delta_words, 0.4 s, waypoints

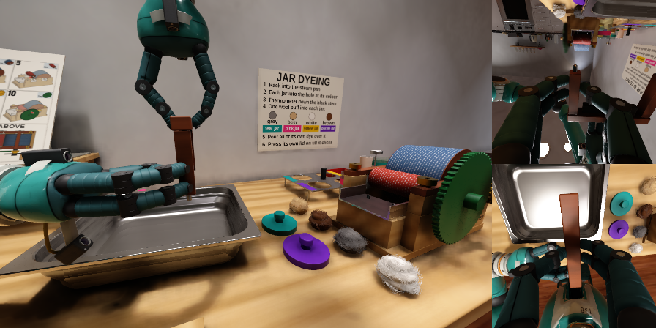R -92 -15 272, 4 100 2, 96 -5 26, 15, tips 0 -18 145, 12 15 146, -12 15 146. L -84 57 206, 96 -5 26, -26 -1 97, 13, tips 0 16 146, 12 -14 147, -12 -14 146. Base. Head -17 12. Camera 1088, 0 20 98, 100 0 0

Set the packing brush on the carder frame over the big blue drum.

R up 1 near 1 tipleft 1 close 15t500529485i500478489m500475488 L left 25 near 10 open 21t500512499i500487499m500488500 B499500500
